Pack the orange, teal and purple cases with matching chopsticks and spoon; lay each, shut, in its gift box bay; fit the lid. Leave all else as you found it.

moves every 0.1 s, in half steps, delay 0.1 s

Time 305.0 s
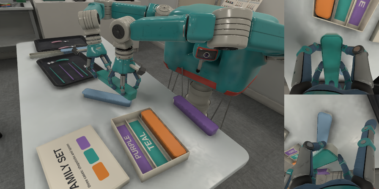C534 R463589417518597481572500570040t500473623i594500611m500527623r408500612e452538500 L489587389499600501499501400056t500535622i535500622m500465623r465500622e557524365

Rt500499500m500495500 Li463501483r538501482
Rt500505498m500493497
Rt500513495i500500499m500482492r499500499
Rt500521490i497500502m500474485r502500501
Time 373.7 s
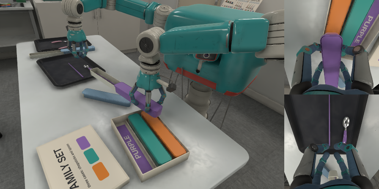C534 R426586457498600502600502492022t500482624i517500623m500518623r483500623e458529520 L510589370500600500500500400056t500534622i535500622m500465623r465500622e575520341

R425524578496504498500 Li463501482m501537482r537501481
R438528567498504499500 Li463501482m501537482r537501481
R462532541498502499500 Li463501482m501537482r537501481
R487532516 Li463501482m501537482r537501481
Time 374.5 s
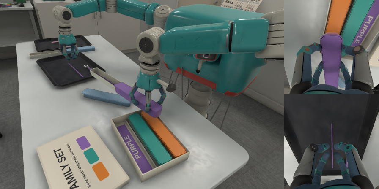C534 R409597473500600500599500489022t500482624i517500623m500518623r483500623e459533525 L510589370500600500500500400056t500534622i535500622m500465623r465500622e575520341

Li463501482m501537482r537501481
Li463502482m501537482r537501481
R503500499 Li463502482m501537482r537502481
R509516496 Li463502482m501537482r537502481
R514536491500498500500e495506493 Li463502482m501537482r537502481
R512544490 Li463502482m501537482r537502481
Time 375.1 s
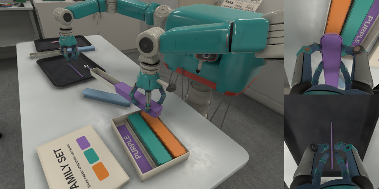C534 R410600472500600500599500489022t500482624i517500623m500518623r483500623e459533525 L510589370500600500500500400056t500534622i535500622m500465623r465500622e575520341

R509540491500498500500 Li463502482m501537482r537502481
R506534497 Li463502482m501537482r537502481
R503524499 Li463502482m501537482r537502481
R502512501 Li463502482m501537482r537502481
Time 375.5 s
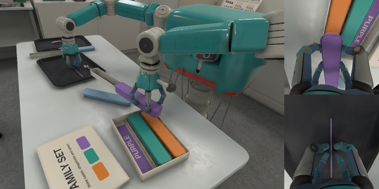C534 R412609471500600500600500491022t500482624i517500623m500518623r483500623e458536523 L510589370500600500500500400056t500534622i535500622m500465623r465500622e575520341

Li463502482m501537482r537502481
Li463502482m501537482r537502481
Rm500499500 Li463502482m501537482r537502481
Rt500505500i496500500m500496500r504500500 Li463502482m501537482r537502481
Ri495500500 Li463502482m501537482r537502481
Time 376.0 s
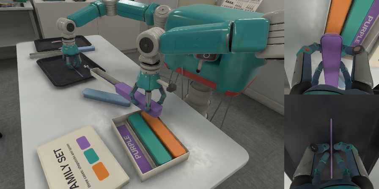C534 R412609471500600500600500490021t500483623i517500623m500517623r483500623e458536523 L510589370500600500500500400056t500534622i535500622m500465623r465500622e575520341

Rt500506500m500495500r505500500 Li463502482m501537482r537502481
Rt500505500i495500500m500495500r505500500 Li463502482m501537482r537502481
Rt500505500i495500500m500495500r505500500 Li463502482m501537482r537502481
Rt500505500i495500500m500495500r505500500 Li463502482m501537482r537502481
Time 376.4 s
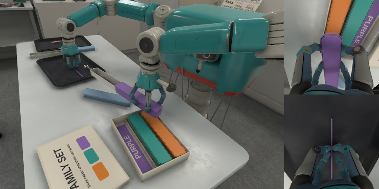C534 R412609471500600500600500490009t500490623i511500623m500512623r488500623e458536523 L510589370500600500500500400056t500534622i535500622m500465623r465500622e575520341

Rt500502500i495500500m500495500r505500500 Li463502482m501537482r537502481
Rt500499500i501500500m500500499r505500500 Li463502482m501537482r537502481
Rt500504497i495500497m500495497r505500497 Li463502482m501537482r537502481
Rt500508496i491500495m500491495r508500495 Li463502482m501537482r537502481
R503502504r508500495 Li463502482m501537482r537502481
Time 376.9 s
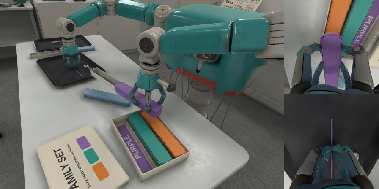C534 R412609470500600500600500491004t500492623i509500623m500509623r492500623e458536523 L510589370500600500500500400056t500534622i535500622m500465623r465500622e575520341

R502492501 Li463502482m501537482r537502481
R502480501t500506497i490500495m500491496r509500495 Li463502482m501537482r537502481
R502474501t500507496i489500494m500490494r511500494 Li463502482m501537482r537502481
R502476501t500508495i488500493m500489493r512500493 Li463502482m501537482r537502481
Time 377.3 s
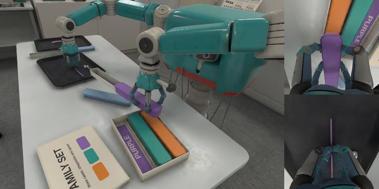C534 R412607470500600500600500491001t500494623i508500623m500508623r492500623e458536523 L510589370500600500500500400056t500534622i535500622m500465623r465500622e575520341

R501484503t500509495i487500492m500488492r513500492 Li463502482m501537482r537502481
Rt500510494i486500491m500486492r514500491 Li463502482m501537482r537502481
Ri485500490m500485491r516500490 Li463502482m501537482r537502481
Rt500511493i483500489m500484490r517500489 Li463502482m501537482r537502481
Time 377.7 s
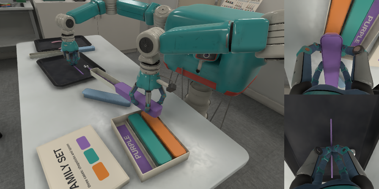C534 R412605471500600500600500490001t500494623i508500623m500508623r492500623e459535524 L510589370500600500500500400056t500534622i535500622m500465623r465500622e575520341

R500494500t500512492i482500488m500483489r518500488 Li463502482m501537482r537502481
R500472500t500513492i481500487m500482488r519500487 Li463502482m501537482r537502481
R503444499t500514491i480500486m500480487r520500486 Li463502482m501537482r537502481
R504424502i479500485m500479486r521500485 Li463502482m501537482r537502481
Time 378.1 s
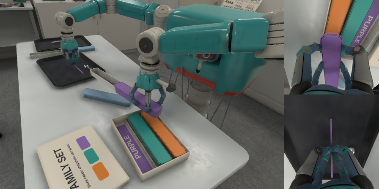C534 R412601471500600500600500491001t500494623i508500623m500508623r492500623e459534524 L510589370500600500500500400056t500534622i535500622m500465623r465500622e575520341

R505416498 Li463502482m501537482r537502481
R518414482502498501500 Li463502482m501537482r537502481
R538422461503496504500 Li463502482m501537482r537502481
R560444437504496505500e495480479 Li463502482m501537482r537502481
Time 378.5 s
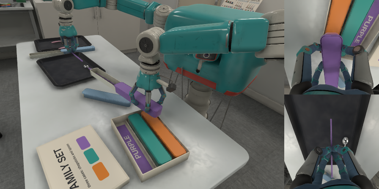C534 R414583468499600501600501492001t500494623i507500623m500508623r492500623e460529525 L510589370500600500500500400056t500534622i535500622m500465623r465500622e575520341

R579468417506496505500 Li463502482m501537482r537502481
R590480407508494506500 Li463502482m501537482r537502481
R590484405508494506500 Li463502482m501537482r537502481
R590484405508494506500 Li463502482m501537482r537502481
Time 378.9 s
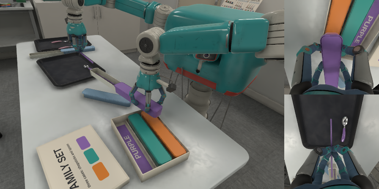C534 R432577450494600506600506496001t500494623i507500623m500508623r492500623e458526518 L510589370500600500500500400056t500534622i535500622m500465623r465500622e575520341

R590484407509494505500 Li463502482m501537482r537502481
R583488415506496505500e487498409 Li463502482m501537482r537502481
R572496427504496505500e494496418 Li463502482m501537482r537502481
R546514456504496502500 Li463502482m501537482r537502481
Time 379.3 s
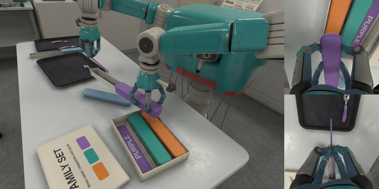C534 R451574430488599511599512500001t500494623i507500623m500508623r492500623e454527499 L510589370500600500500500400056t500534622i535500622m500465623r465500622e575520341

R519528481 Li463502482m501537482r537502481
R506522497 Li463502482m501537482r537502481
R502508501 Li463502482m501537482r537502481
R502500501 Li463502482m501537482r537502481
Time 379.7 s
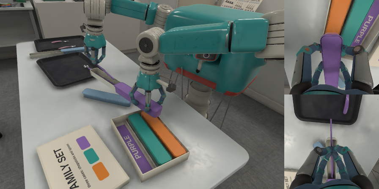C534 R455579426488599512599512502001t500494623i507500623m500508623r492500623e453529492 L510589370500600500500500400056t500534622i535500622m500465623r465500622e575520341

Li463502482m501537482r537502481
Li463502482m501537482r537502481
Li463502482m501537482r537502481
R502500501 Li463502482m501537482r537502481
R503512495496502498500 Li463502482m501537482r537502481
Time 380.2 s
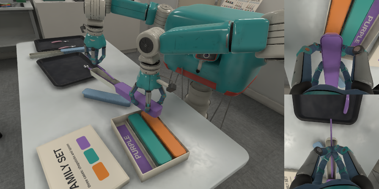C534 R455579426488599512599512502001t500494623i507500623m500508623r492500623e453529492 L510589370500600500500500400056t500534622i535500622m500465623r465500622e575520341

R504526488494502495500 Li463502482m501537482r537502481
R507528483494502495500 Li463502482m501537482r537502481
R513524480495502497500 Li463502482m501537482r537502481
R521514477 Li463502482m501537482r537502481
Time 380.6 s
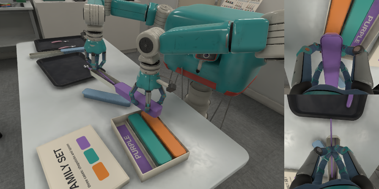C534 R456585423491599508600509500001t500494623i507500623m500508623r492500623e453532491 L510589370500600500500500400056t500534622i535500622m500465623r465500622e575520341

R526504475500500500500 Li463502482m501537482r537502481
R526498475502500501500 Li463502482m501537482r537502481
R526498475 Li463502482m501537482r537502481
R523498478 Li463502482m501537482r537502481
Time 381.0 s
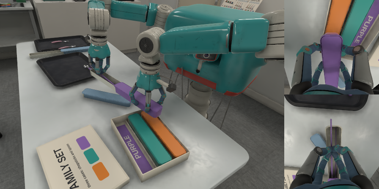C534 R461587417491599509600509499001t500494623i507500623m500508623r492500623e453534485 L510589370500600500500500400056t500534622i535500622m500465623r465500622e575520341

R520498483501500503500 Li463502482m501537482r537502481
R515498490 Li463502482m501537482r537502481
R507498495500500500500 Li463502482m501537482r537502481
Li463502482m501537482r537502481
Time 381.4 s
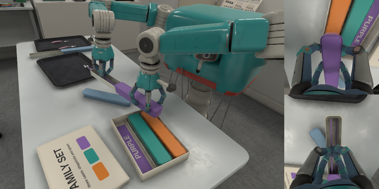C534 R465587414490599509600510500001t500494623i507500623m500508623r492500623e453534480 L510589370500600500500500400056t500534622i535500622m500465623r465500622e575520341

Li463502482m501537482r538502481
Li463502482m501537482r537502481
Li463502482m501537482r537502481
Li463502482m501537482r537502481
Rt500507494i487500491m500487491r513500490 Li463502482m501537482r537502481
Rt500493499i503500498m500503498r497500498 Li463502482m501537482r538502481
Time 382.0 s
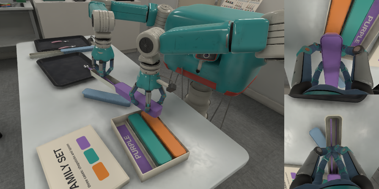C534 R465587414491599509600509500001t500494623i507500623m500508623r492500623e453534479 L510589370500600500500500400056t500534622i535500622m500465623r465500622e575520341

Rt500485500i515500500m500514500r486500500 Li463502482m501537482r538502481
Rt500483501i516500501m500517501r484500501 Li463502482m501537482r537502481
Rt500488502m500514502 Li463502482m501537482r537502481
Rt500495501m500507501r493500501 Li463502482m501537482r538502481
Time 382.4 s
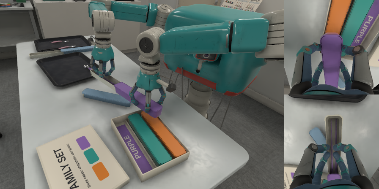C534 R465587414491599509600509500023t500481622i517500622m500517622r483500622e453534480 L510589370500600500500500400056t500534622i535500622m500465623r465500622e575520341

Li463502482m501537482r538502481
R502494501r499500500 Li463502482m501537482r538502481
R502474501 Li463502482m501537482r538502481
R502454501 Li463502482m501537482r537502481
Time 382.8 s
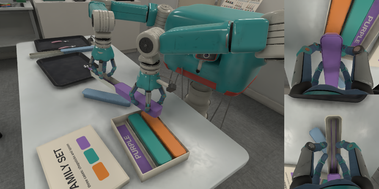C534 R465587414491599509600509500034t500476623i524500623m500524623r476500623e453534479 L510589370500600500500500400056t500534622i535500622m500465623r465500622e575520341

R502454501 Li463502482m501537482r537502481
R500464504e503480504 Li463502482m501537482r538502481
R494474515e500484518 Li463502482m501537482r538502481
R486480531498502499500e498488535 Li463502482m501537482r538502481
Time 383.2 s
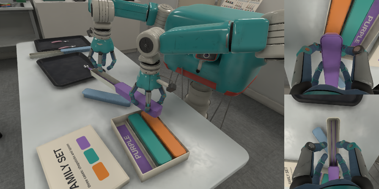C534 R465578414491599509600510500035t500476623i524500623m500524623r476500623e454530480 L510589370500600500500500400056t500534622i535500622m500465623r465500622e575520341

R472492558496502498500 Li463502482m501537482r538502481
R460506581496504495500 Li463502482m501537482r538502481
R452512597496504495500 Li463502482m501537482r538502481
R447514605496504495500 Li463502482m501537482r538502481
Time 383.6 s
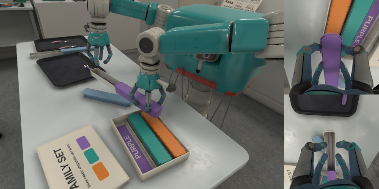C534 R459577425493599507600508497035t500476623i524500623m500524623r476500623e453529494 L510589370500600500500500400056t500534622i535500622m500465623r465500622e575520341

R447514610494504495500 Li463502482m501537482r538502481
R447514610494506495500 Li463502482m501537482r538502481
R445516609496506495500 Li463502482m501537482r538502481
R448522604496504495500 Li463502482m501537482r538502481
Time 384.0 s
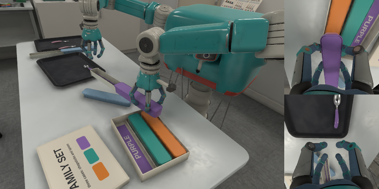C534 R447581449497600503600503493035t500476623i524500623m500524623r476500623e458528519 L510589370500600500500500400056t500534622i535500622m500465623r465500622e575520341

R459540582496504498500 Li463502482m501537482r538502481
R473558556498502499500 Lt500475490i463502482m501537482r538502481
R485554528 Li463502482m501537482r538502481
R495540509 Li463502482m501537482r538502481
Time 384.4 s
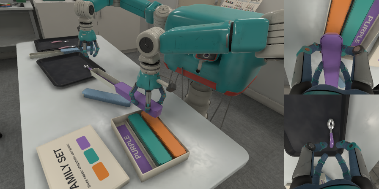C534 R437590466500600500600500491035t500476623i524500623m500524623r476500623e465526533 L510589370500600500500500400056t500534622i535500622m500465623r465500622e575520341

R502522501 Li463502482m501537482r538502481
R502508501 Li463502482m501537482r538502481
R502500501 Li463502482m501537482r538502481
Li463502482m501537482r538502481
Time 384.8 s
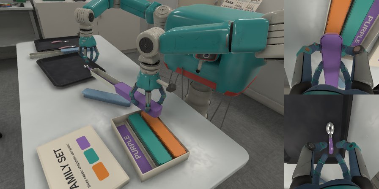C534 R436596468500600500600500491035t500476623i524500623m500524623r476500623e464528533 L510589370500600500500500400056t500534622i535500622m500465623r465500622e575520341

Li463502482m501537482r538502481
Li463502482m501537482r538502481
R503500499 Li463502482m501537482r538502481
R505516494498498499500e497498494 Li463502482m501537482r538502481
R510532489500494500500e492504489 Li463502482m501537482r538502481
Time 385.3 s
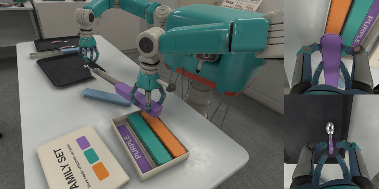C534 R437597467500600500600500491035t500476623i524500623m500524623r476500623e464528533 L510589370500600500500500400056t500534622i535500622m500465623r465500622e575520341

R508538489500492500500e489516487 Li463502482m501537482r538502481
R506540492500494500500 Li463502482m501537482r538502481
R505532496 Li463502482m501537482r538502481
R503524499 Li463502482m501537482r538502481
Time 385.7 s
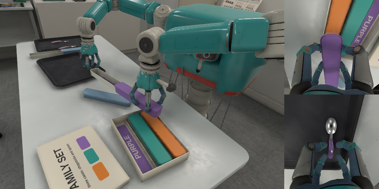C534 R438606465500600500600500496035t500476623i524500623m500524623r476500623e462530530 L510589370500600500500500400056t500534622i535500622m500465623r465500622e575520341

R502512501 Li463502482m501537482r538502481
Li463502482m501537482r538502481
Li463502482m501537482r538502481
Li463502482m501537482r538502481
Rt500505500i496500500m500496500r504500500 Li463502482m501537482r538502481
Rt500511500i489500500m500489500r511500500 Li463502482m501537482r538502481
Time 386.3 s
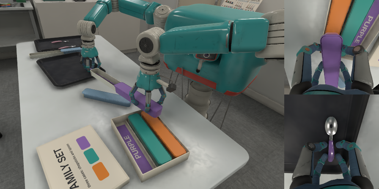C534 R438609465500600500600500496034t500476623i524500623m500524623r476500623e462532530 L510589370500600500500500400056t500534622i535500622m500465623r465500622e575520341

Rt500504499i495500499m500495499r505500499 Li463502482m501537482r538502481
Rt500503500i498500500m500498500r502500500 Li463502482m501537482r538502481
Rt500502499i498500499m500497499r503500499 Li463502482m501537482r538502481
Rt500506498i493500497m500492497r508500497 Li463502482m501537482r538502481
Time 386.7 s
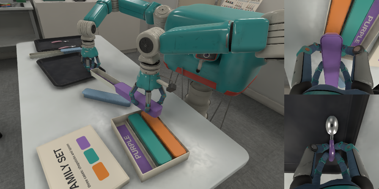C534 R438609465500600500600500496023t500483623i518500623m500519623r481500623e462532530 L510589370500600500500500400056t500534622i535500622m500465623r465500622e575520341

Rt500509496i488500495m500486494r513500494 Li463502482m501537482r538502481
Rt500510495i487500494m500485493r514500493 Li463502482m501537482r538502481
R502494501t500506497i492500497m500489495r509500496 Li463502482m501537482r538502481
R502476501t500502500i496500499m500495498r505500499 Li463502482m501537482r538502481
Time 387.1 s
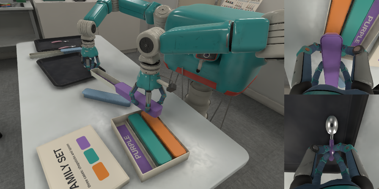C534 R438608465500600500600500496013t500488621i513500621m500515622r485500621e462531530 L510589370500600500500500400056t500534622i535500622m500465623r465500622e575520341

R502450501t500501500r505500498 Li463502482m501537482r538502481
R502428501m500494498r506500498 Li463502482m501537482r538502481
R505418496t500503499i494500497m500493497r507500497 Li463502482m501537482r538502481
R517418473499498497500t500504498i493500496m500492496r508500496 Li463502482m501537482r538502481
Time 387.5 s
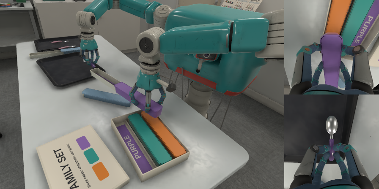C534 R438597465500600500600500496014t500488622i513500622m500515622r485500622e463528531 L510589370500600500500500400056t500534622i535500622m500465623r465500622e575520341

R532426447497498496500t500505497i491500495m500490495r510500495 Li463502482m501537482r538502481
R545446422496498495500 Li463502482m501537482r538502481
R556464403494498495500e467510433 Li463502482m501537482r538502481
R560472394494498495500t500504498e466510419 Li463502482m501537482r538502481
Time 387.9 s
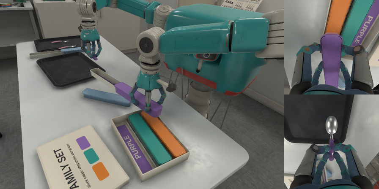C534 R446583451502600497600497497013t500488621i513500622m500515622r486500622e460527526 L510589370500600500500500400056t500534622i535500622m500465623r465500622e575520341

R560474394494498495500e470512412 Li463502482m501537482r538502481
R560474394494498495500e475510406 Li463502482m501537482r538502481
R561476397494496495500e482506405 Li463502482m501537482r538502481
R556480405494498495500 Li463502482m501537482r538502481
